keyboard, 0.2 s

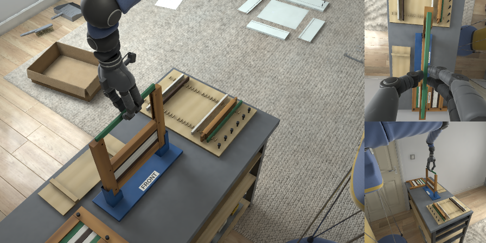R -186 817 743, 7 100 0, 80 -6 -60, 3, tips 0 -13 176, 15 12 178, -15 12 178. Base. Camera 1189, -2 76 65, 100 2 0

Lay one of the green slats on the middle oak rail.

> f5 k2 j1 x3
